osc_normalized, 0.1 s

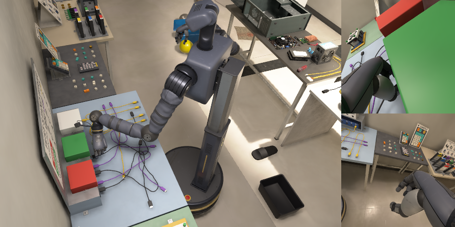R 366 -398 294, -9 18 -98, 90 43 0, 16, tips 15 25 125, 15 69 126, 7 43 74, -10 40 66, -22 39 60. L 396 513 49, 6 15 -99, 75 -65 -5, 5, tips 15 -35 124, 15 -63 126, 6 -45 62, -10 -43 56, -22 -42 51. Base. Camera -358 1142 1423, 30 -60 -74, -87 -49 5

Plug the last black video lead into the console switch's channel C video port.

[0.000, 0.000, 0.000, 0.000, 0.000, 0.000, 0.68, 0.000, 0.000, 0.000, 0.000, 0.000, 0.000, 0.000, 0.000, 0.000, 0.000, 0.000, 0.000, 0.000, 0.000, 0.000, 0.011, 0.007, -0.002, 0.000, 0.000, 0.000, 1.00, 0.000, 0.000, 0.000, 0.000, 0.000, 0.000, 0.000, 0.000, 0.000, 0.000, 0.000, 0.000, 0.000, 0.000, 0.000, 0.000, 0.000, 0.000]
